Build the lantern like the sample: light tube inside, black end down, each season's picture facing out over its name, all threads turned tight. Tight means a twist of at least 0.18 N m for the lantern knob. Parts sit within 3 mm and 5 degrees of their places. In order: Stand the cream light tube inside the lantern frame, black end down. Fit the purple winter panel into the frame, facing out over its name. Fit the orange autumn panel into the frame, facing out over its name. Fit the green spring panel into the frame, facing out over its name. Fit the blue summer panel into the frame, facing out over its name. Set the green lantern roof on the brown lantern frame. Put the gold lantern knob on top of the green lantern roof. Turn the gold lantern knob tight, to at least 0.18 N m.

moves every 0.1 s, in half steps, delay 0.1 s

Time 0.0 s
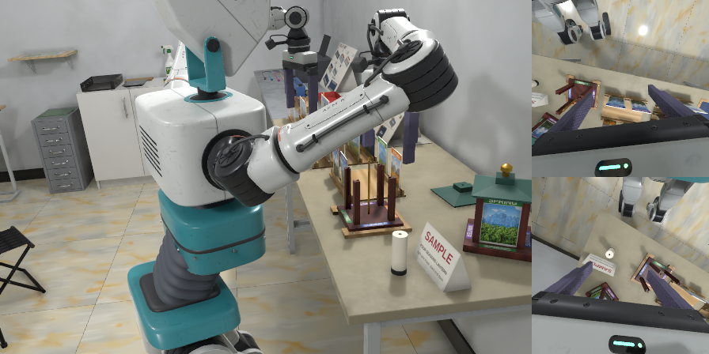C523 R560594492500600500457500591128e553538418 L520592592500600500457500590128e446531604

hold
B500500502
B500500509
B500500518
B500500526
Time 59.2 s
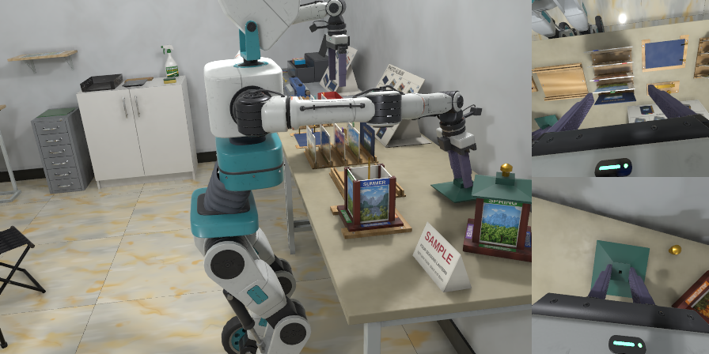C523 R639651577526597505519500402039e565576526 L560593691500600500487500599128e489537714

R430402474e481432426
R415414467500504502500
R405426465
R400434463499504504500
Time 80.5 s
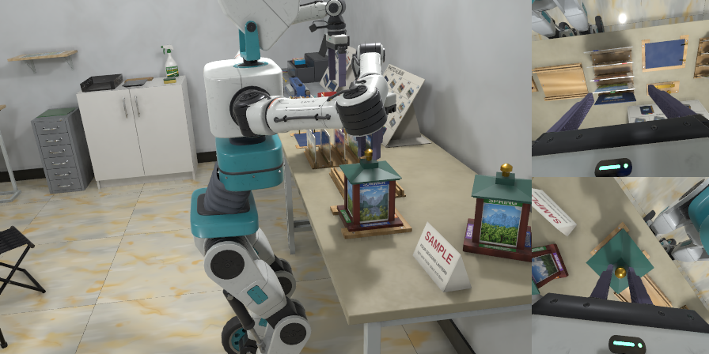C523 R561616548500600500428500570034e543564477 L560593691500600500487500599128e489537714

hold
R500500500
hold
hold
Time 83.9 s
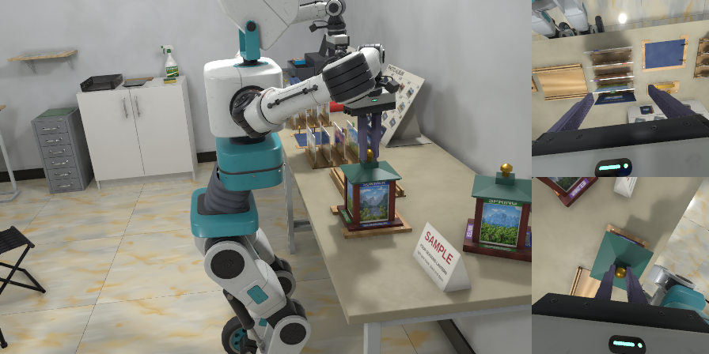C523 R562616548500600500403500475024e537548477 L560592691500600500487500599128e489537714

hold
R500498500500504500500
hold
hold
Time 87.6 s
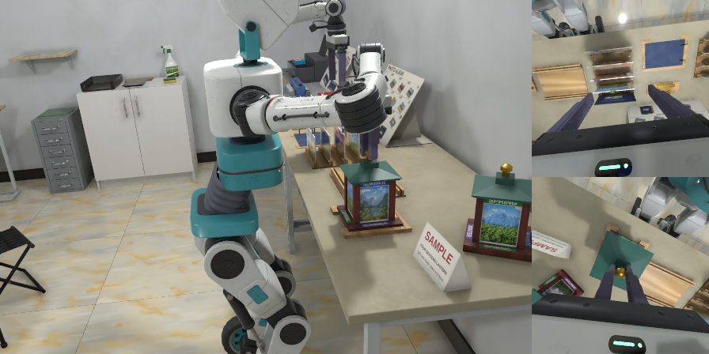C523 R562616548500600500463500593025e542563477 L560593691500600500487500599128e489537714

hold
hold
R500500500500546500500
R500500500500594500500e496488499
R500500500500610500500
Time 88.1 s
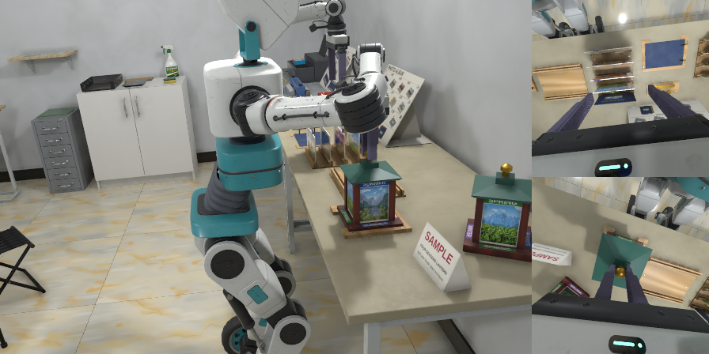C523 R562616548500600500486500599024e542563477 L560593691500600500487500599128e489537714

R500500500500610500500
R500500500500610500500e496488499
R500500500500610500500
R500500500500610500500
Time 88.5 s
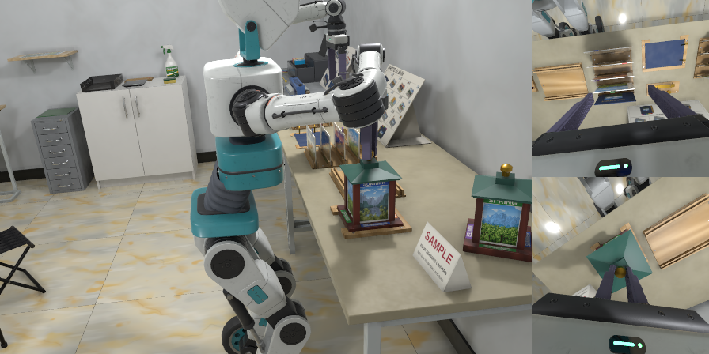C523 R562616548500600500564500577024e542560476 L560592691500600500487500599128e489537714

R500500500500610500500e494486499
R500500500500610500500
R500500500500610500500
R500500500500610500500e496486501
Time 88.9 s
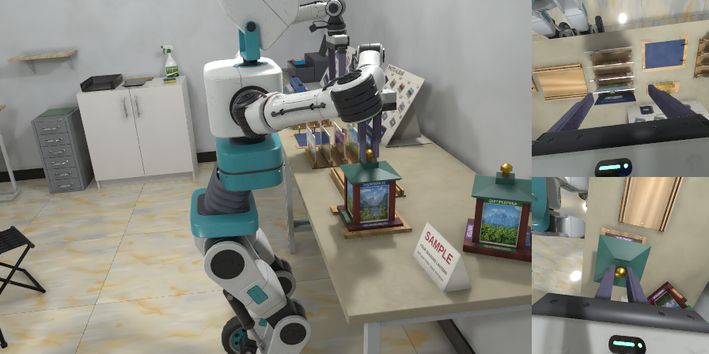C523 R562616548500600500600500504024e541558476 L560593691500600500487500599128e489537714

R500500500500610500500
R500500500500610500500
R500500500500610500500
R500500500500612500500e494484501
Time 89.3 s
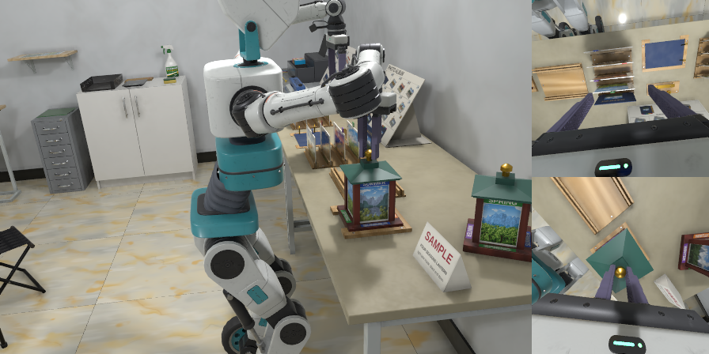C523 R562616548500600500570500429024e540555476 L560593691500600500487500599128e489537714

R500500500500612500500
R500500500500610500500
R500500500500610500500
R500500500500610500500e494484501
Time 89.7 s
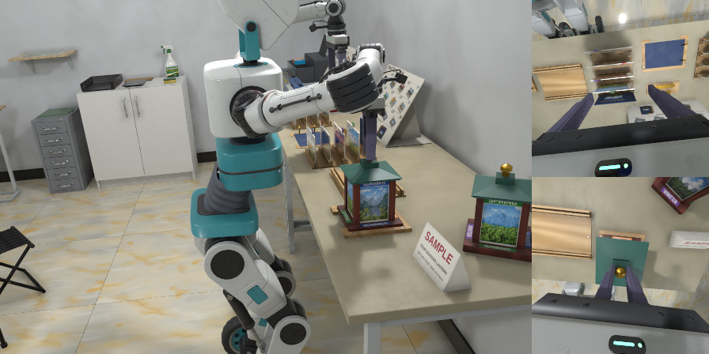C523 R562616548500600500493500400024e539553477 L560593691500600500487500599128e489537714

R500500500500610500500
R500500500500610500500
R500500500500610500500e493482503
R500500500500610500500
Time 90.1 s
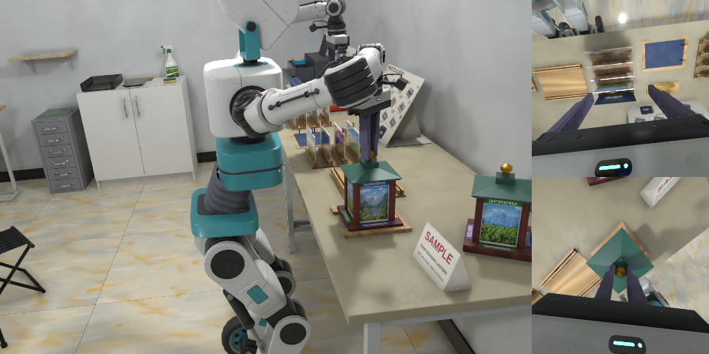C523 R562616548500600500422500438024e538550477 L560593691500600500487500599128e489537714

R500500500500604500510
R500500500500564500500
R500500500500522500500
hold
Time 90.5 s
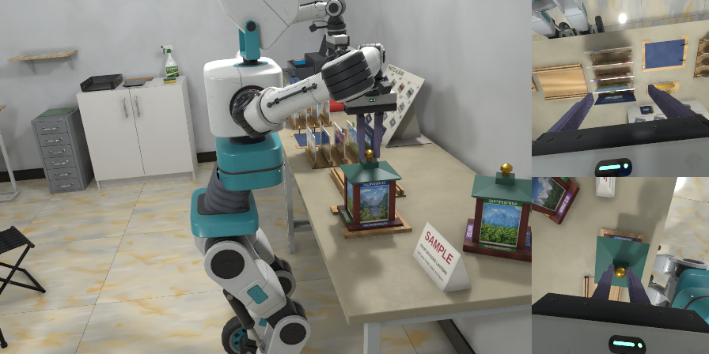C523 R562616548500600500400500493034e536547477 L560593691500600500487500599128e489537714

hold
hold
R500500500500454500500
R500500500500406500500e504508501
R500500500500390500500
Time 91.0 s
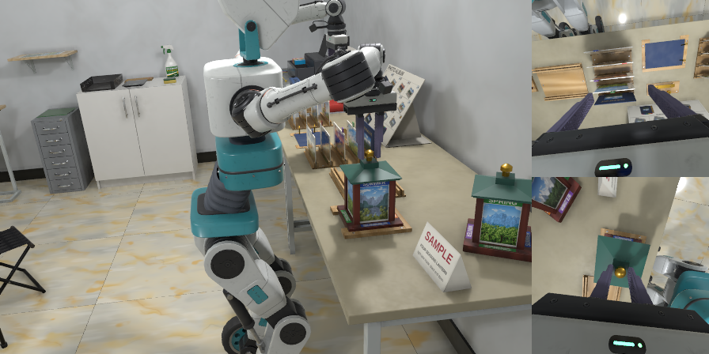C523 R562616548500600500402500480034e537548477 L560593691500600500487500599128e489537714

R500498500500390500500
R500500500500390500500
R500500500500390500500e504510499
R500500500500390500500
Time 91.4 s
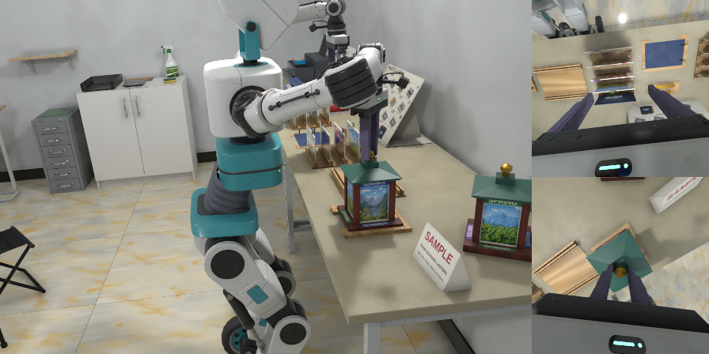C523 R562616548500600500449500414034e538551477 L560593691500600500487500599128e489537714

R500500500500390500500
R500502498500390500500
R500500500500390500500e503510497
R500500500500390500500
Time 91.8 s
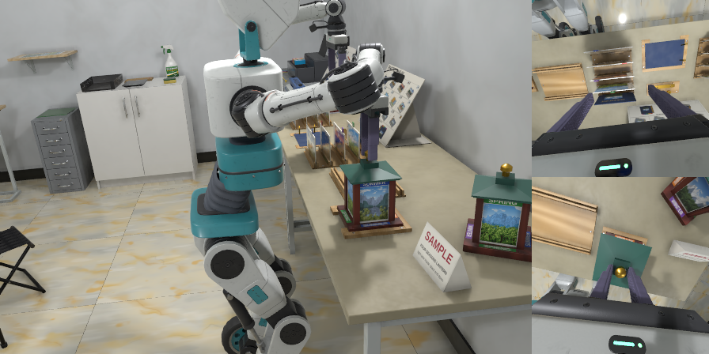C523 R562616548500600499530500405034e539554477 L560593691500600500487500599128e489537714

R500500500500390500500
R500500500500390500500e502510498
R500500500502390500500
R500500500500390500500
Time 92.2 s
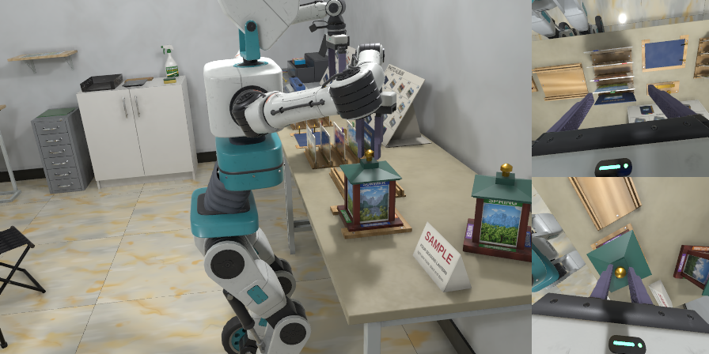C523 R562616548500600500591500458034e540556477 L560593691500600500487500599128e489537714

R500500500500390500500
R500500502500390500500e504508501
R500500500500390500500
R500500500500390500500
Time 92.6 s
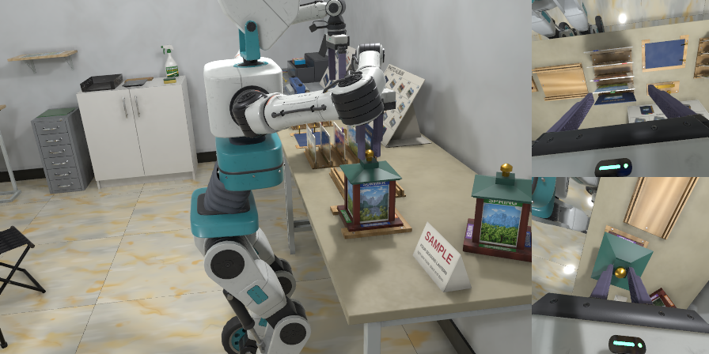C523 R562616548500600500592500539034e541559476 L560593691500600500487500599128e489537714

R500502500500390500500e503508503
R500500500500390500500
R500500500500390500500
R500500500498390500500
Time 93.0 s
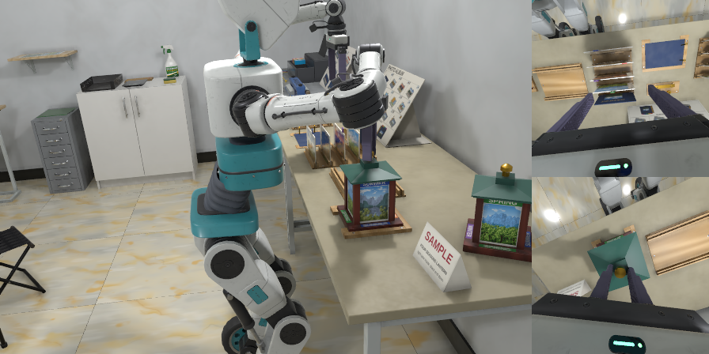C523 R561616548500600501532499595034e542561476 L560593691500600500487500599128e489537714

R500500500498396500500e505506503
R500500500500436500500
R500500500500478500500
hold
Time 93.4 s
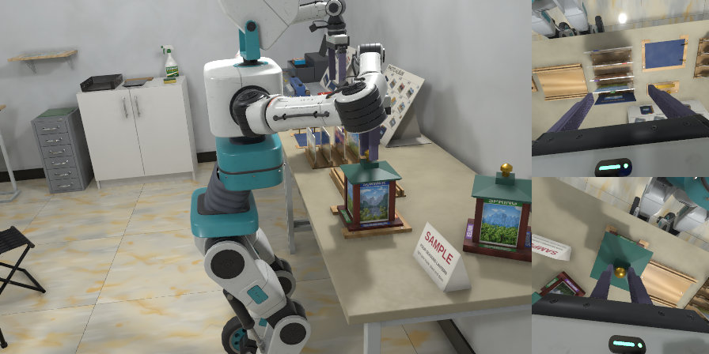C523 R561616548500600500464500593034e542563477 L560592691500600500487500599128e489537714

R500500500500500500465
hold
hold
hold
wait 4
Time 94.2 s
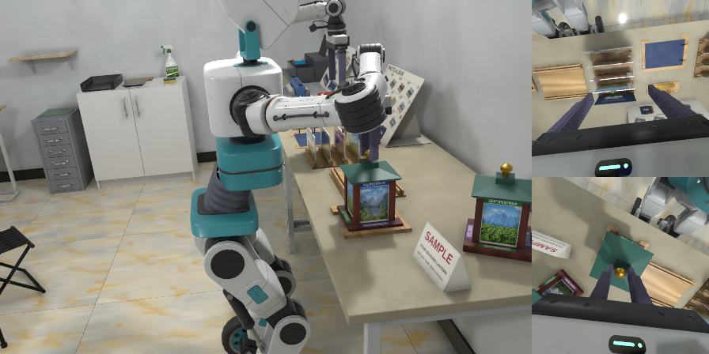C523 R561616548500600500463500593034e542563477 L560593691500600500487500599128e489537714

hold
hold
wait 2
R500500500500546500500
R500500500500594500500
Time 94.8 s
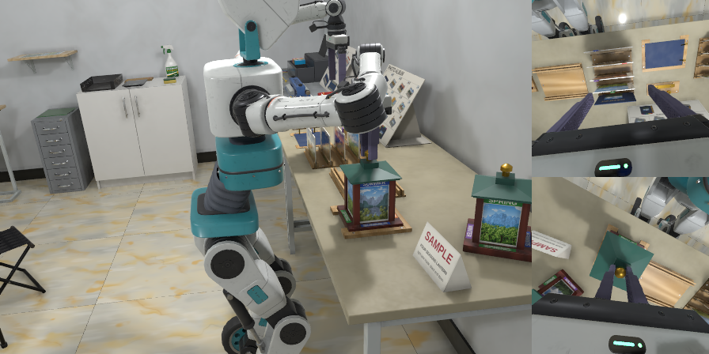C523 R561616548500600500463500593024e542563477 L560593691500600500487500599128e489537714

R500500500500610500500e494484499
R500500500500610500500
R500500500500610500500
R500500500500610500500
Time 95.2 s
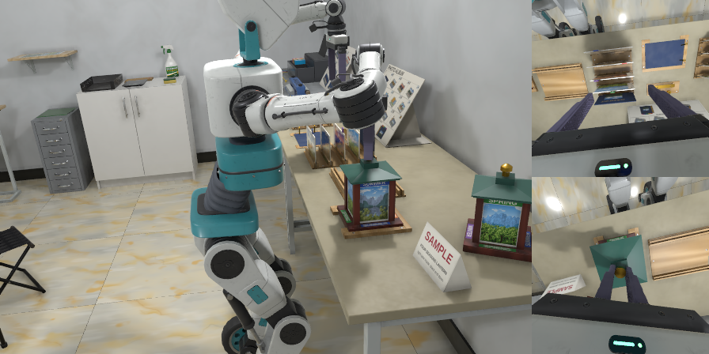C523 R561616548500600500537500593024e542561476 L560593691500600500487500599128e489537714

R500500500500610500500e494484499
R500500500500610500500
R500500500500610500500
R500500500500610500500
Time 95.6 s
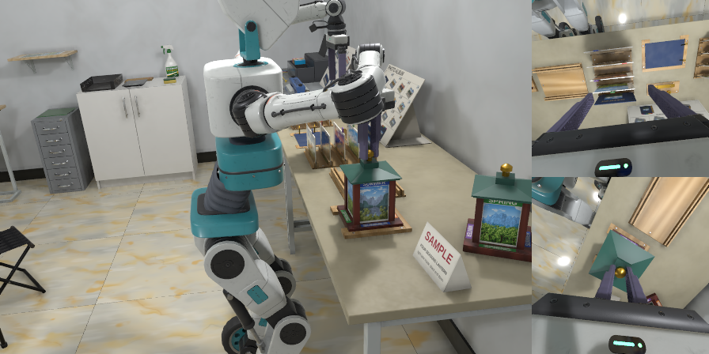C523 R562616548500600500594500535024e541558476 L560593691500600500487500599128e489537714

R500500500500610500500
R500500500500610500500e494484501
R500500500500610500500
R500500500500612500500
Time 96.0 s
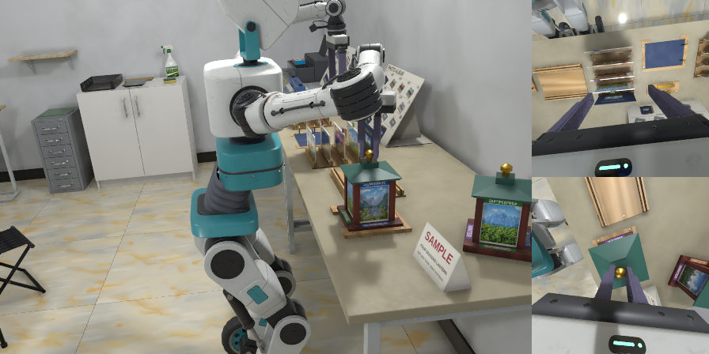C523 R562616548500600500589500454024e540556477 L560593691500600500487500599128e489537714

R500500500500612500500
R500500500500610500500e494484501
R500500500500610500500
R500500500500610500500
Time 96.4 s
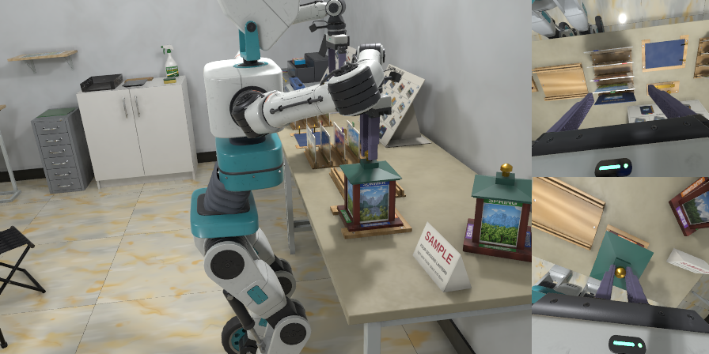C523 R562616548500600500525500403024e539553477 L560593691500600500487500599128e489537714

R500498500500610500500
R500498500500610500500e494482501
R500498500500610500500
R500498500500610500500
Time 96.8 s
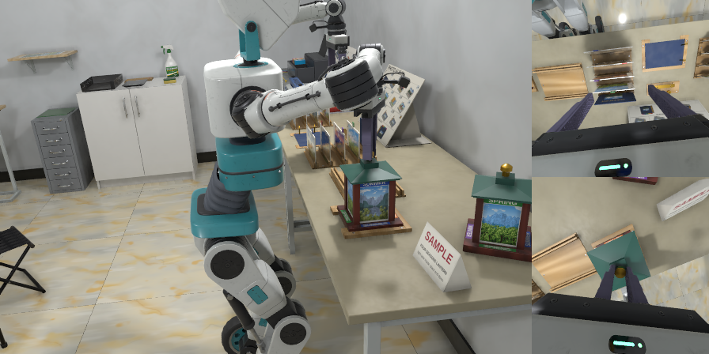C523 R562616548500600500445500417024e538550477 L560592691500600500487500599128e489537714

R500498500500610500500e493486503
R500498500500604500510
R500498500500564500500
R500498500500522500500
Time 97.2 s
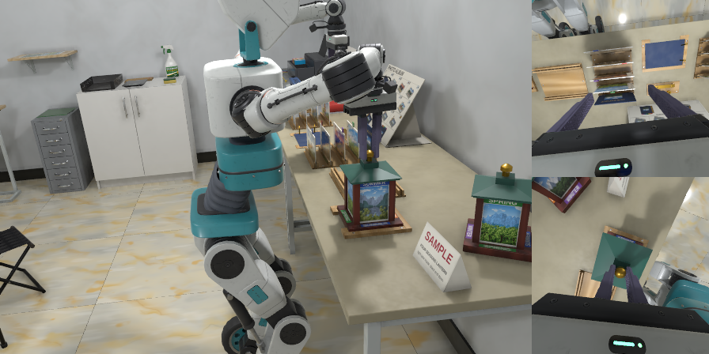C523 R562616548500600500401500483024e537547477 L560593691500600500487500599128e489537714

hold
hold
hold
R500500500500454500500
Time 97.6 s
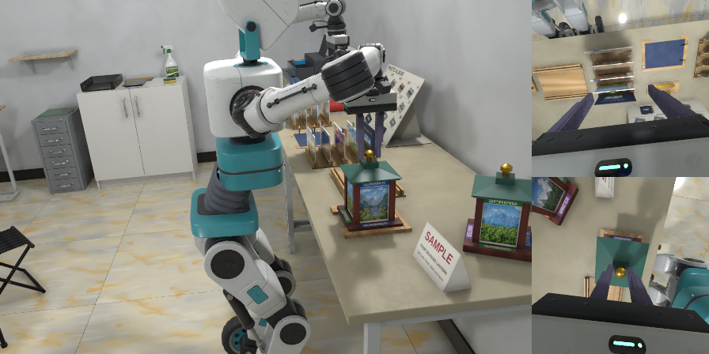C523 R562616548500600500400500493034e536547477 L560593691500600500487500599128e489537714

R500500500500408500500e504508501
R500502500500390500500
R500500500500390500500
R500500500500390500500
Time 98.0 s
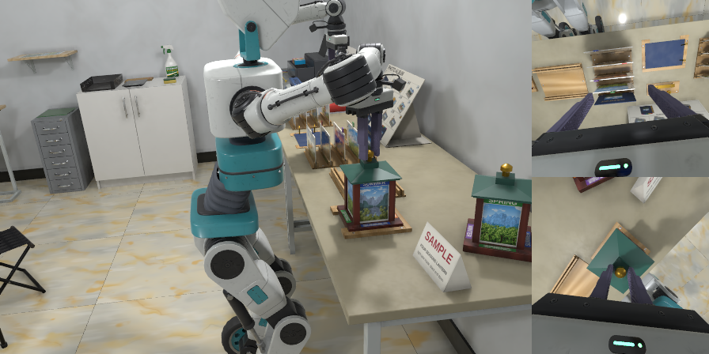C523 R562616548500600500425500434034e537549477 L560593691500600500487500599128e489537714

R500500500500390500500e504510499
R500500500500390500500
R500500500500390500500
R500502500500390500500e505512497
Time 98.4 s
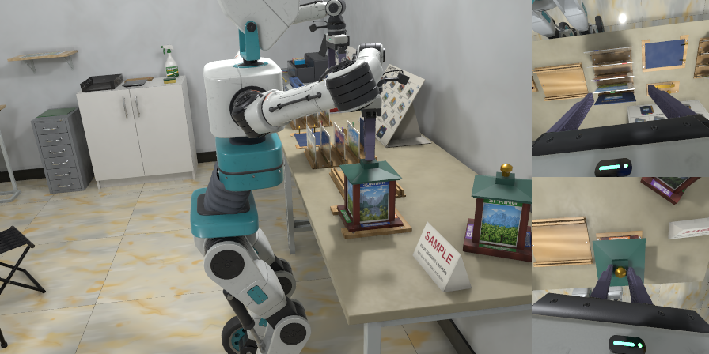C523 R562616548500600500499500400034e539552477 L560593691500600500487500599128e489537714

R500500500500390500500
R500500500500390500500
R500500500500390500500e502510498
R500500500502388500500
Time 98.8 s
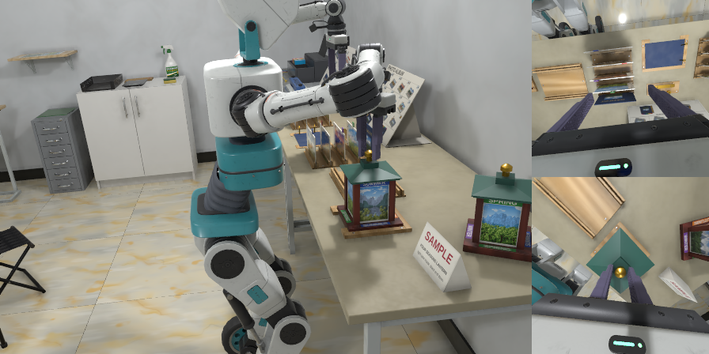C523 R562616548500600499573500432034e540555477 L560593691500600500487500599128e489537714

R500500500502388500500
R500500500500390500500
R500500500498390500500e504506501
R500500502500390500500
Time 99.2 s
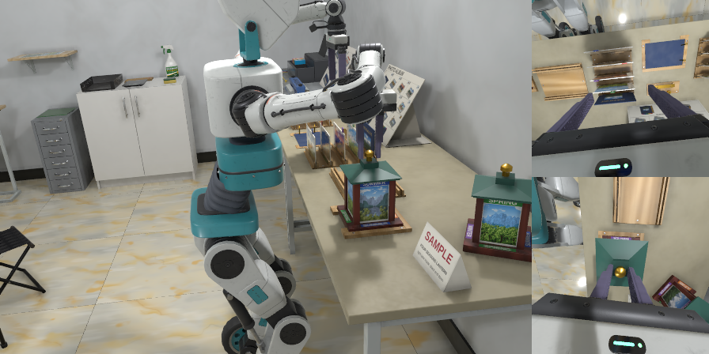C523 R562616548500600500600500510034e541558476 L560593691500600500487500599128e489537714

R500500500500390500500
R500500500500390500500
R500502500500390500500e503506503
R500500500500390500500
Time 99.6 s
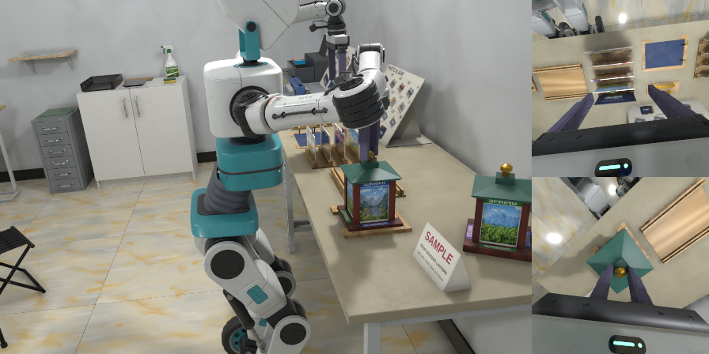C523 R562616548500600500560500580034e541560476 L560593691500600500487500599128e489537714

R500500500500390500500
R500500500500390500500
R500500500498398500500e504506501
R500500500498436500500
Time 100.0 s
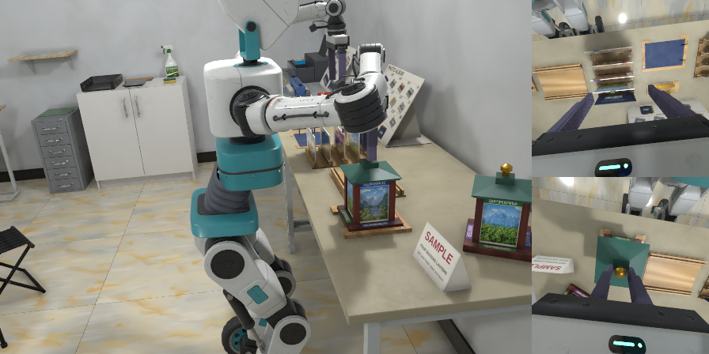C523 R562616548500600501481499598034e542563476 L560593691500600500487500599128e489537714

R500500500500478500500
hold
R500500500500500500465
hold
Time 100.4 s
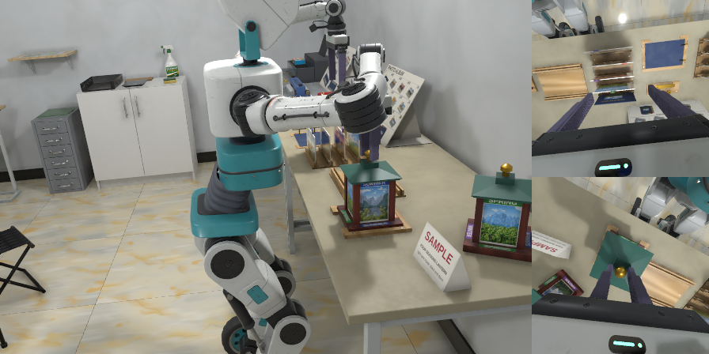C523 R562616548500600500463500593034e542563477 L560593691500600500487500599128e489537714

hold
hold
hold
hold
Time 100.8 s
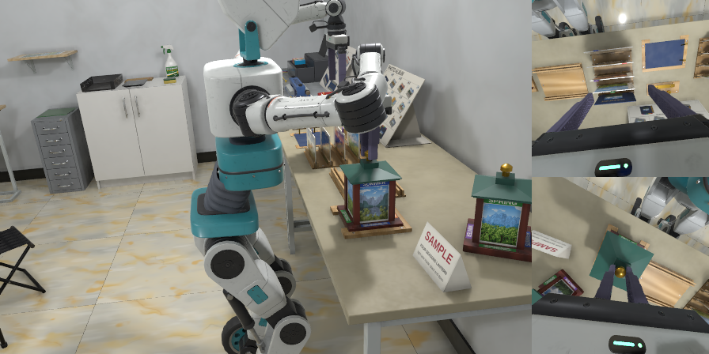C523 R562616548500600500463500593024e543563477 L560593691500600500487500599128e489537714

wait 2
R500500500500546500500
R500500500500594500500
R500500500500610500500e495488497
R500500500500610500500
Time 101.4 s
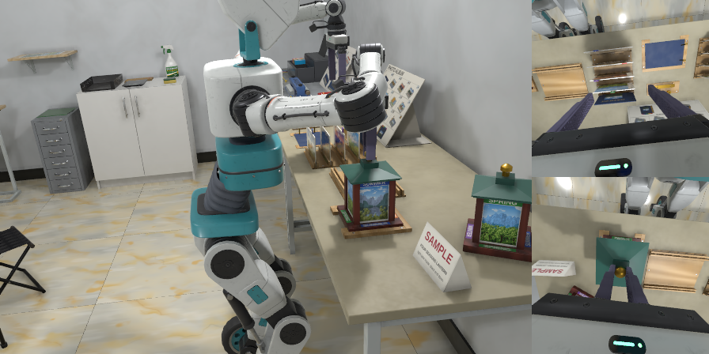C523 R562616548500600500507500600024e542562477 L560593691500600500487500599128e489537714

R500500500500610500500
R500500500500610500500e494484499
R500500500500610500500
R500500500500610500500
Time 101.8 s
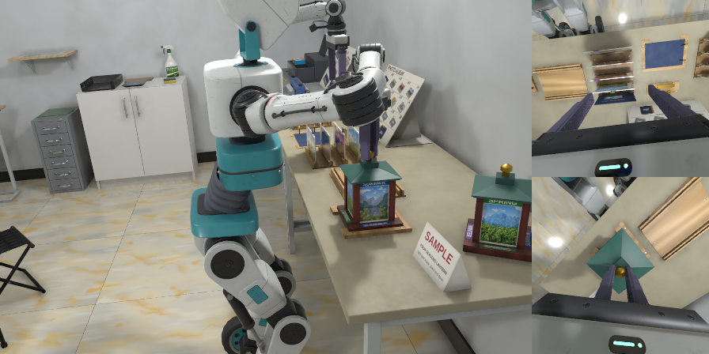C523 R562616548500600500579500562024e541559476 L560593691500600500487500599128e489537714

R500500500500610500500
R500500500500610500500
R500500500500610500500e494482501
R500500500500610500500
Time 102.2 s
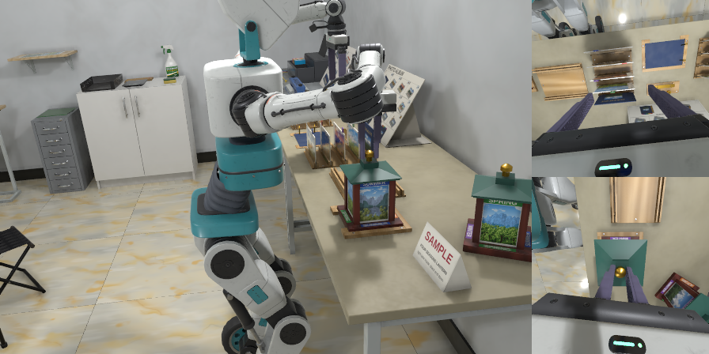C523 R562616548500600500599500483024e541558476 L560593691500600500487500599128e489537714

R500500500500610500500
R500500500500610500500
R500500500500610500500e496486501
R500500500500610500500
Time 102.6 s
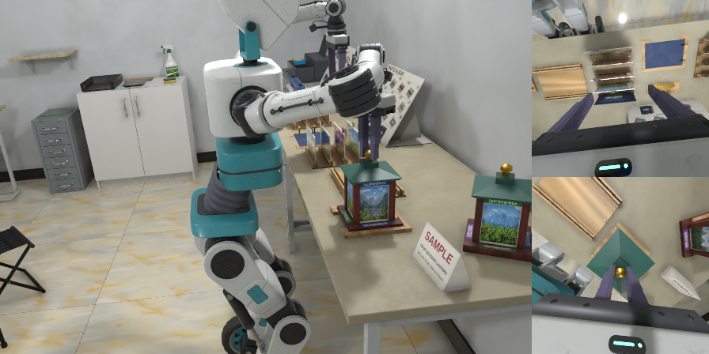C523 R562616548500600500554500416024e540555476 L560593691500600500487500599128e489537714

R500500500500610500500
R500500500500610500500e493484503
R500498500500610500500
R500498500500610500500
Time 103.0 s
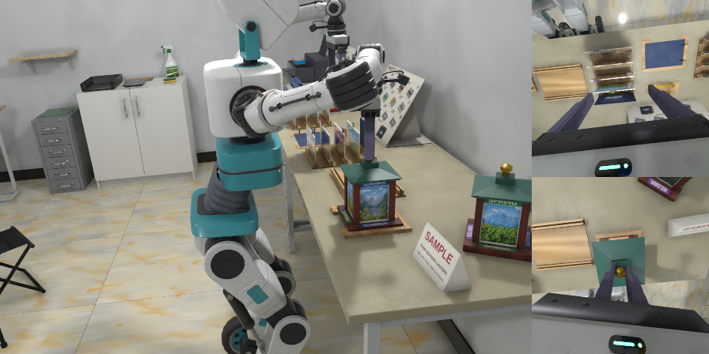C523 R562616548500600500474500403024e538552477 L560593691500600500487500599128e489537714

R500498500500610500500
R500498500500610500500e493482503
R500498500500610500500
R500498500500604500500
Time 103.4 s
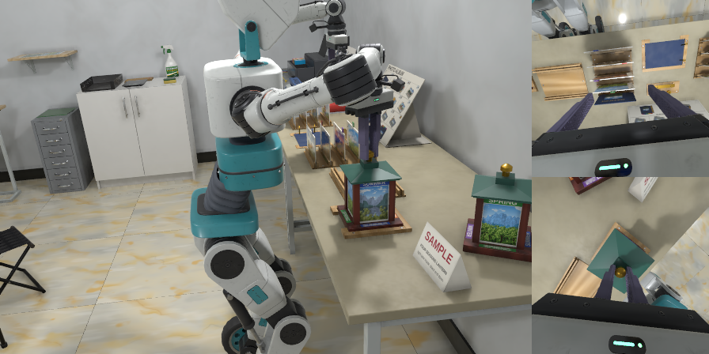C523 R562616548500600500411500454024e537549477 L560592691500600500487500599128e489537714

R500498500500566500500
hold
hold
R500500500500502500500
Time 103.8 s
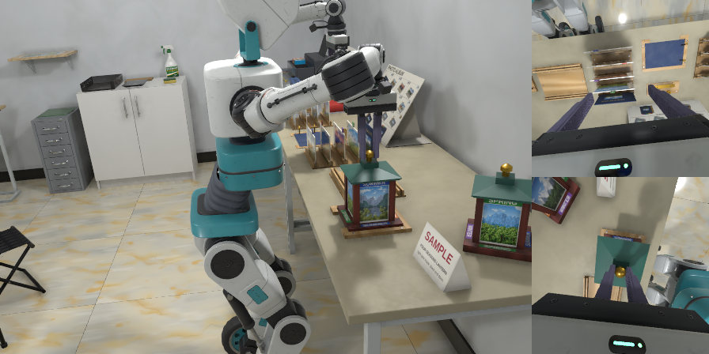C523 R562616548500600500400500491024e536547477 L560593691500600500487500599128e489537714

hold
hold
R500500500500500500525
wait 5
R500496500
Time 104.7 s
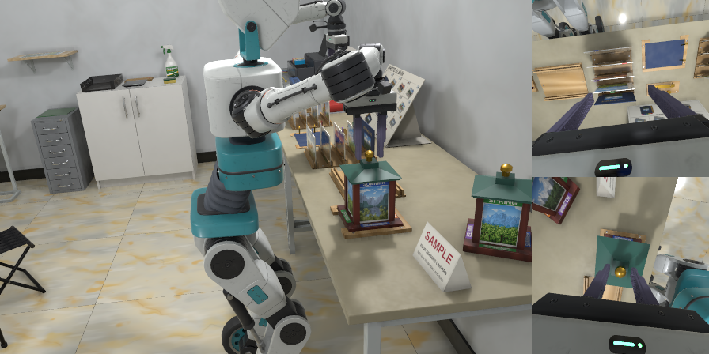C523 R562616548500600500400500492049e537547477 L560593691500600500487500599128e489537714

R500478500
R501458496500496500540
R502442474500478500540
R506434446500458500540
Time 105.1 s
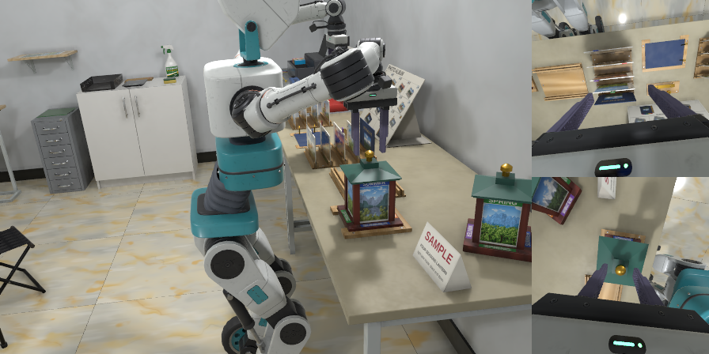C523 R562611548500600500400500490070e536546477 L560593691500600500487500599128e489537714

R510444418500448500538e456516459
R511458402498446500500
R513466396498448502500
R512470400498450502500
